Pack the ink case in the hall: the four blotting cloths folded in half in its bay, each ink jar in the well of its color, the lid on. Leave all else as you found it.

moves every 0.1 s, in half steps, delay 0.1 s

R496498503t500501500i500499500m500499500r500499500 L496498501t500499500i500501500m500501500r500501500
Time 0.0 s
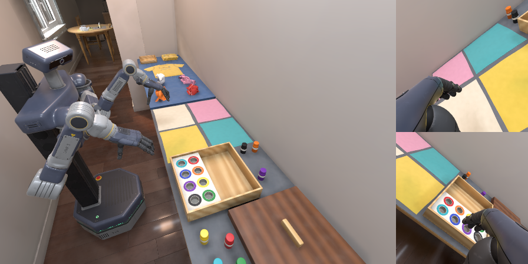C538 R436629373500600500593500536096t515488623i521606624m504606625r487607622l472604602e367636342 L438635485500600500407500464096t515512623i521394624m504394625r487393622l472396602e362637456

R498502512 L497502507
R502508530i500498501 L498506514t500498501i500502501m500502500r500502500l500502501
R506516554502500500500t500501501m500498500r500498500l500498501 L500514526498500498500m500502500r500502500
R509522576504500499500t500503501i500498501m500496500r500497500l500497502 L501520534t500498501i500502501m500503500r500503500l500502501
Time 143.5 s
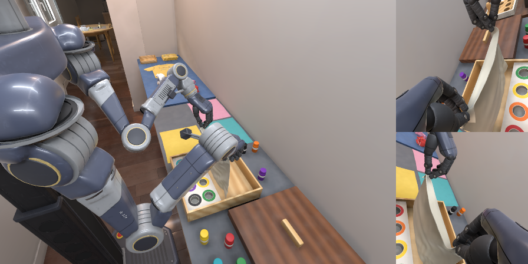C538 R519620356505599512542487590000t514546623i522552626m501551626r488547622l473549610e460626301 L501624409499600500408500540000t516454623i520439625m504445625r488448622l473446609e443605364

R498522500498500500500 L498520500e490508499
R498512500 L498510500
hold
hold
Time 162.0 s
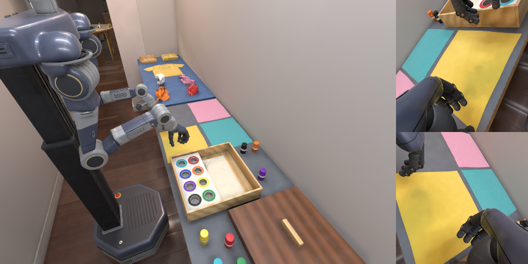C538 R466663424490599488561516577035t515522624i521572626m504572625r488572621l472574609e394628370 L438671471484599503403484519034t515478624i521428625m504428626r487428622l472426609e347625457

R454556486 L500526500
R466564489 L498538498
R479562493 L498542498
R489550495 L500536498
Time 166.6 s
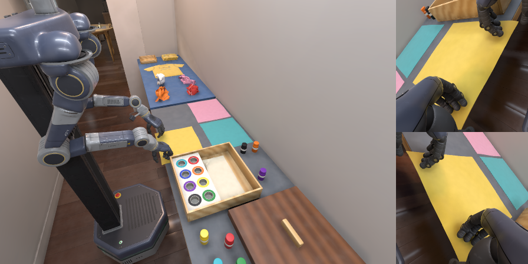C538 R446686418494600493565509575037t515521624i521572625m505573625r488573622l472576609e367617364 L429685468491600501402491519036t515479624i521429625m504427625r487427622l472425609e337618450

R497502496518500483500i500501500 L496502503497500476500
R497502496518500483500i500499500 L496502501494500475500
R497504496520500483500 L496504501494500475500e470486516
R497504496520500483500 L496506501497500476500
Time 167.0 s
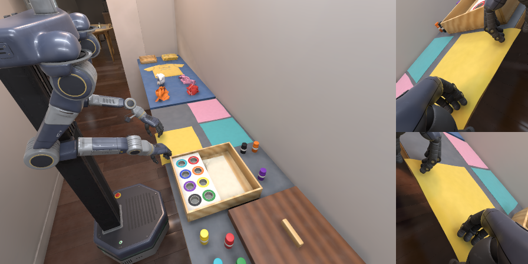C538 R446686418508599509565488575038t515520624i521574625m504574625r488574622l472576609e365612353 L429686468512599497403512519037t515479624i521427626m504427625r487427622l472425609e329614452

R495506497518500483500 L496506501497500476500
R498506498518500485500 L496506501495500477500
R497508496516502486500 L496508501495500479500
R499508496516502486500e601492415 L496508501495500480500
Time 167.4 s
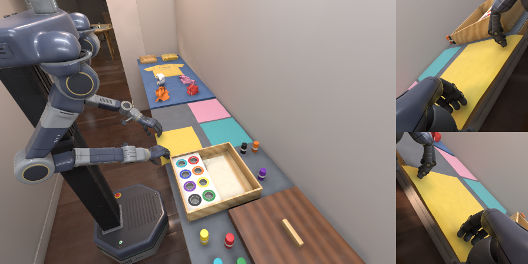C538 R446687418518596521563472573038t515520624i521573626m504574625r488574622l472576609e372610339 L429687468527596494406528519037t515479624i521427626m504427625r487427622l472425609e324612459

R500508498516500486500e613492429 L498508500495500479500
R500508498518500483500 L500506500497500476500
R500506498520500483500 L500506502496498474500
R498506500520500483500 L498506502494500475500
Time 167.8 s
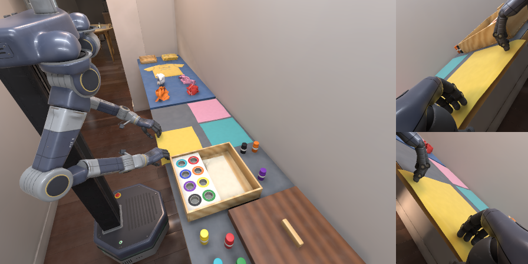C538 R446689417529590533560457568038t515520624i521573626m504574625r488574622l472576609e394608324 L428688468542590491411543517037t515479624i521427626m504427625r487427622l472425609e324612457

R498506502518500483500 L500506502494500475500
R500506502518500483500 L501506504496500474500
R500508502518500483500 L501508504497500476500
R500508500516500486500 L502508502495500479500
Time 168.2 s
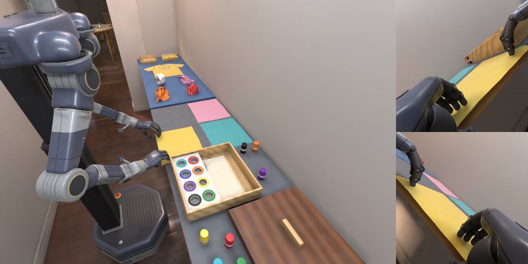C538 R447690417539580545553440560038t515520624i521573626m504574625r488574622l472576609e404610324 L429689468559580488421560515037t515479624i521427626m504427625r487427622l472425609e331615451

R502506500514500488500 L500506502495500482500
R500504500509500493500 L500504502498500488500
hold
R500500500500500498500
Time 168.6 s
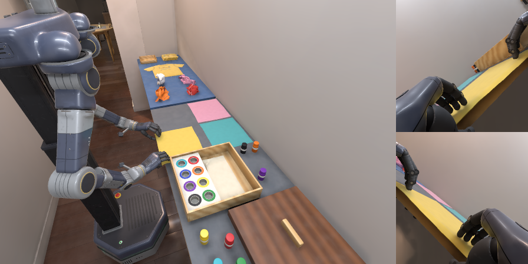C538 R447691418546571553547430553038t515520624i521573626m504574625r488574622l472576609e406614328 L430690469569571487430571513037t515479624i521427626m504427625r487427622l472425609e336618451

hold
hold
R505498503 L504498501
R509496505 L509498505
R511496506 L511500506
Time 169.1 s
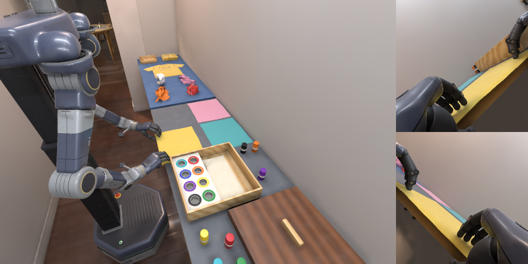C538 R448690418547571553546429553038t515520624i521573626m504574625r488574622l472576609e407614328 L431690469569571487430571513037t515479624i521427626m504427625r487427622l472425609e336618451

R509498505t500503500i500498500m500497500r500498500l500497500 L509500505i500501500r500502500l500502500
R504498501t500506499i500496499m500499500 L505498503t500495499i499504499m500502499
R500498498t500503500i500496500m500498500r500497500l500496500 Lt500497500i500504500m500504500r500504500l500503500
R497498496t500504500i500497500r500497500l500497500 L496498501t501494499i500504499m500502499l500503500
